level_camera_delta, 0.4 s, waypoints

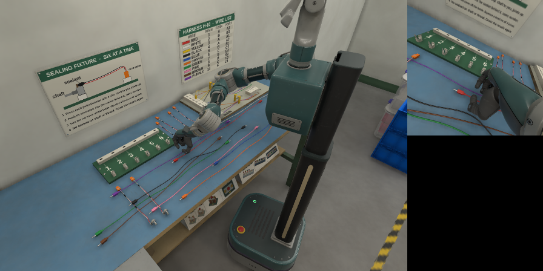R -106 768 795, -20 96 -20, -71 0 70, 8, tips 18 30 107, 18 64 108, 6 43 74, -10 40 66, -21 39 59. Base. Camera 1608, -1 65 76, 100 1 0

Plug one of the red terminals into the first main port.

R463524463501500499499t500500500i500500500m500500500r500500499l501500500 B500500500
